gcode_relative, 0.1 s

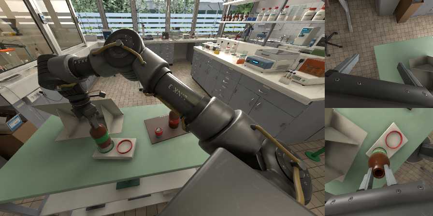R 611 -29 227, 0 0 -100, -96 -28 0, 30. L 669 445 348, 31 23 -92, 60 -80 0, 110. Head -39 38. Camera 118 -54 616, 60 -50 -62, -64 -77 0

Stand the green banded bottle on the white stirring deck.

T1 G91 G1 X0.2 Y0.5 Z-1.5 A0.0 B0.0 C0.0 S18.2
